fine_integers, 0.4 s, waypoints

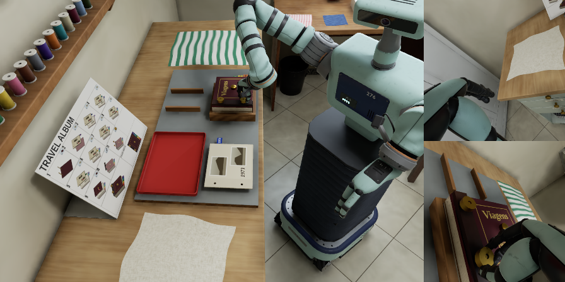R 341 -320 1014, -3 -1 -100, -12 -99 2, 12, tips 12 25 104, 21 55 107, 4 44 104. L 497 260 1205, 0 0 -100, -100 0 0, 81, tips 13 10 103, 18 -89 104, 3 -90 105. Base. Camera 903 391 1798, -32 -58 -75, -82 56 -8
34114,-32004,101382,31200,-1814,-475,1244,1186,2455,10357,2058,5513,10701,365,4404,10408,49703,26000,120509,22210,-22173,-5,8060,1269,1032,10331,1783,-8904,10426,345,-8953,10525,0,0,0

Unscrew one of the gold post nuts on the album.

35001,-32123,101382,31227,-2664,45,1774,1247,2106,10394,2011,5813,10736,411,4701,10419,49537,26113,120509,22215,-22195,-1,8060,1269,1032,10331,1783,-8904,10426,345,-8953,10525,32,18,7
